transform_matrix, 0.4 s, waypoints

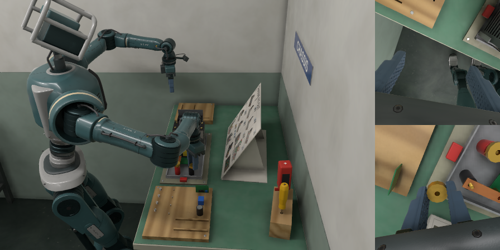R 446 -197 87, 0 0 -100, -20 98 0, 25. L 524 298 215, 0 0 -100, -24 -97 0, 84. Base. Camera 44 -1335 995, 28 81 -51, 94 -35 -4
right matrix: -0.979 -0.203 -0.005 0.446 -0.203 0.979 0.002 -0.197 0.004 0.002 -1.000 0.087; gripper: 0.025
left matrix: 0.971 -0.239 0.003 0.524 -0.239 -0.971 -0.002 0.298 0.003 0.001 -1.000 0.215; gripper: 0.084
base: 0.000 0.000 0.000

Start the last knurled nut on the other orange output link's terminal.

right matrix: -0.774 -0.633 -0.007 0.456 -0.633 0.774 0.006 -0.149 0.002 0.009 -1.000 0.090; gripper: 0.000
left matrix: 0.971 -0.239 0.002 0.524 -0.239 -0.971 -0.002 0.298 0.003 0.002 -1.000 0.215
